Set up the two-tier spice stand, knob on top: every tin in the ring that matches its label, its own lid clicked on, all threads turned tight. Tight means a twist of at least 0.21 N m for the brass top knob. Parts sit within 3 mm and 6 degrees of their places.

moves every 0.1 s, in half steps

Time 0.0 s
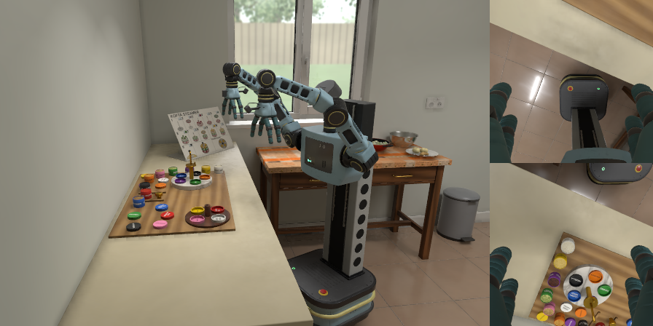C517 R485571694500600500550500414112t519434631i519566631m481566631r481434631e535553739 L521575581500600500450500586112t519566631i519434631m481434631r481566631e589553590

R502498499 L504500499
R502494499 L504496499
R504486499e499486498 L504486499e498488499
R504472499e498472499 L502472499e498474499
R504456499e498456499 L502456501e498458499
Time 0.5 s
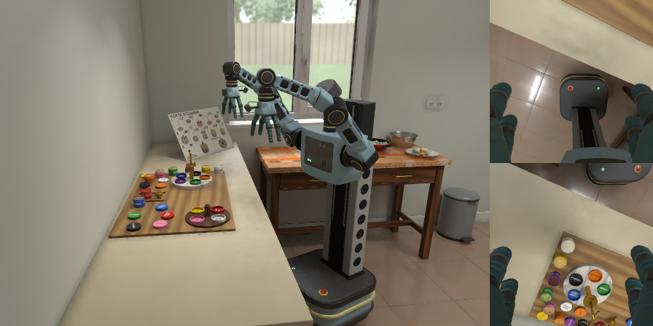C517 R485570694500600500550500414112t519434631i519566631m481566631r481434631e535551739 L521573581500600500450500586112t519566631i519434631m481434631r481566631e589551590

R504440499e499446496 L504442501e493452502
R502432499e498440491 L504432499e488452505
R502434499e498440491 L504434499e491450504
R502438499e499442496 L502440499e493448502
